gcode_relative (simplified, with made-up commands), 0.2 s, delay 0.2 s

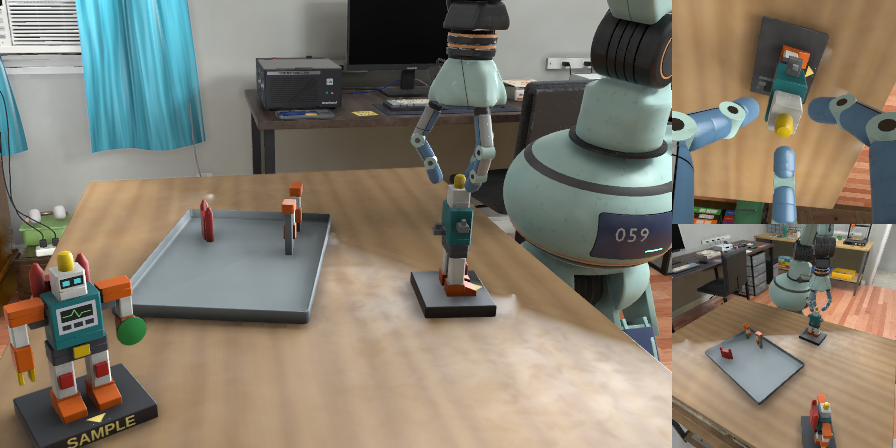R 235 -386 179, 2 -2 -100, 33 94 -1, 42, tips 0 -29 147, 25 14 146, -25 15 147. Base. Camera 1053 -667 423, -93 14 -35, 14 99 1

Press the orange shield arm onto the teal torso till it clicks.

G91 G1 X-20.0 Y-14.4 Z16.7 A0.1 B0.5 C-1.5 S42.7
